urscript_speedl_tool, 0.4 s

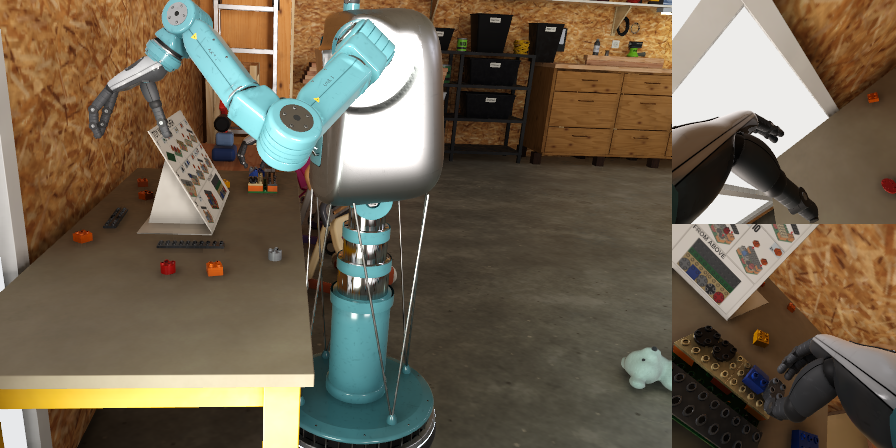R -267 436 1984, -1 100 1, -99 -1 -12, 40, tips 15 19 124, 21 75 125, 4 75 125. L -366 181 1062, 0 100 0, 99 0 17, 96, tips 15 12 123, 21 -106 124, 4 -106 125. Base. Camera 1223, 1 31 95, 100 -5 0

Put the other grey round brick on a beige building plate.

speedl(in_tool([0.197, -0.012, -0.038, 0.01, 0.01, -0.56]), a=5) # right
rq_move(128) # right
set_thumb([-0.001, -0.006, 0.000]) # right
set_index([0.000, 0.008, 0.000]) # right
set_middle([0.000, 0.009, 0.000]) # right
speedl(in_tool([0.000, 0.000, 0.000, 0.00, 0.00, 0.00]), a=5) # left
rq_move(0) # left
set_thumb([0.000, 0.000, 0.000]) # left
set_index([0.000, 0.000, 0.000]) # left
set_middle([0.000, 0.000, 0.000]) # left
set_base([0.000, 0.000, 0.000])
